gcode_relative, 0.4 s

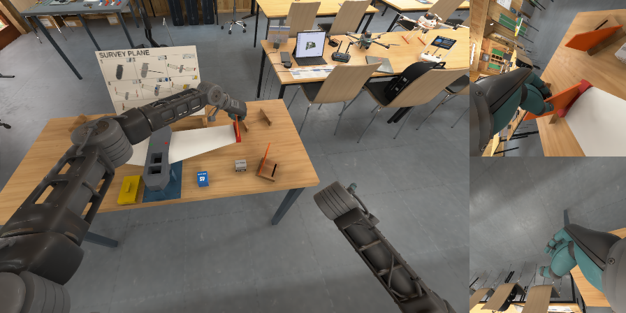R 633 -160 167, 91 -34 -21, -20 7 -98, 33, tips 15 23 124, 21 71 126, 4 71 126, -12 71 121. L 747 349 153, 34 26 -91, -56 83 3, 1, tips 15 -38 125, 23 -55 125, 6 -53 125, -10 -43 56. Base. Head 31 55. Camera 222 38 720, 49 30 -82, 52 -85 0

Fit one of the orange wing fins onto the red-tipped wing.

T1 G91 G1 X0.0 Y0.0 Z0.0 A0.0 B0.0 C0.0 S33.6
T2 G91 G1 X-0.6 Y-0.5 Z-8.5 A-0.1 B-0.8 C0.2 S0.0
T2 M100 (index) 0.0 -0.8 1.3
